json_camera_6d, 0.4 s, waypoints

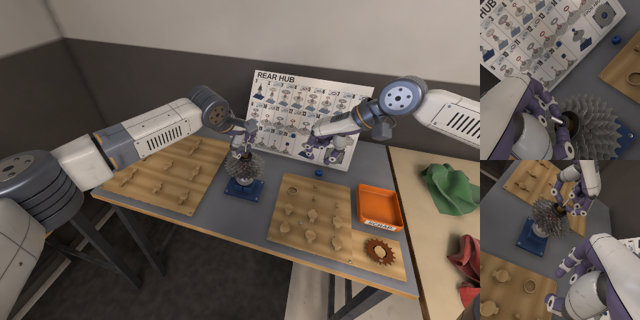R 209 -6 581, 0 72 69, -88 -33 34, 13, tips 15 27 124, 15 67 126, 6 43 73, -10 40 66, -21 39 59. L 14 -21 658, 5 75 66, -60 55 -58, 7, tips 18 -31 107, 18 -61 109, 6 -45 63, -10 -43 56, -21 -41 51. Base. Head -17 43. Camera 591, 0 -73 -69
{"right": {"position": [0.209, -0.006, 0.581], "rotation": [-0.477, 0.605, -0.638, -0.879, -0.330, 0.344], "gripper": 0.013, "thumb": [0.015, 0.027, 0.124], "index": [0.015, 0.067, 0.126], "middle": [0.006, 0.043, 0.073], "ring": [-0.010, 0.040, 0.066], "little": [-0.021, 0.039, 0.059]}, "left": {"position": [0.014, -0.021, 0.658], "rotation": [0.800, 0.370, -0.473, -0.599, 0.552, -0.580], "gripper": 0.007, "thumb": [0.018, -0.031, 0.107], "index": [0.018, -0.061, 0.109], "middle": [0.006, -0.045, 0.063], "ring": [-0.010, -0.043, 0.056], "little": [-0.021, -0.041, 0.051]}, "base": [0.000, 0.000, 0.000], "head": [-0.298, 0.755]}

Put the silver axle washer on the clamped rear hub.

{"right": {"position": [0.209, -0.006, 0.581], "rotation": [-0.477, 0.605, -0.638, -0.879, -0.330, 0.344], "gripper": 0.013, "thumb": [0.015, 0.026, 0.124], "index": [0.014, 0.067, 0.125], "middle": [0.006, 0.043, 0.074], "ring": [-0.010, 0.040, 0.066], "little": [-0.021, 0.039, 0.059]}, "left": {"position": [0.014, -0.021, 0.659], "rotation": [0.800, 0.370, -0.473, -0.599, 0.552, -0.581], "gripper": 0.016, "thumb": [0.018, -0.025, 0.107], "index": [0.017, -0.068, 0.108], "middle": [0.006, -0.045, 0.065], "ring": [-0.010, -0.043, 0.057], "little": [-0.021, -0.041, 0.053]}, "base": [0.000, 0.000, 0.000], "head": [-0.295, 0.755]}
